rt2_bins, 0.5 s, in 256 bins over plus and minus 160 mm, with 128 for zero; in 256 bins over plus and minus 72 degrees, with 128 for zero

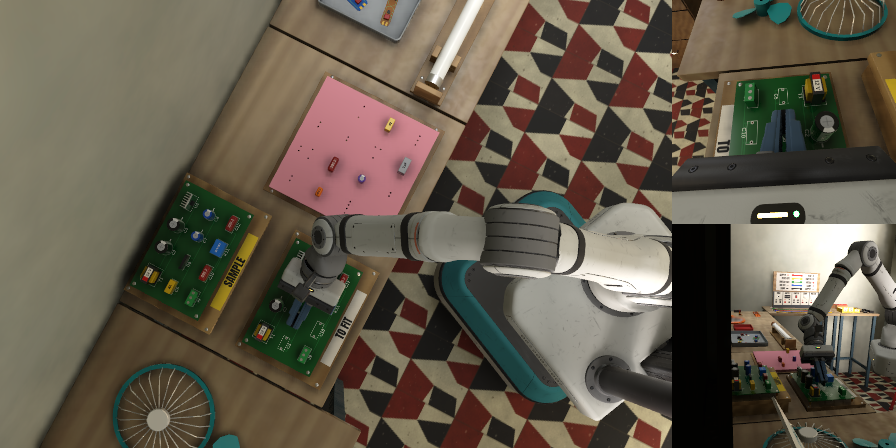R 378 555 42, -32 70 -64, 91 42 0, 4. Camera 373 453 1430, 7 -5 -100, -61 -79 0

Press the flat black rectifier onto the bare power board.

0 128 127 119 128 128 128 255
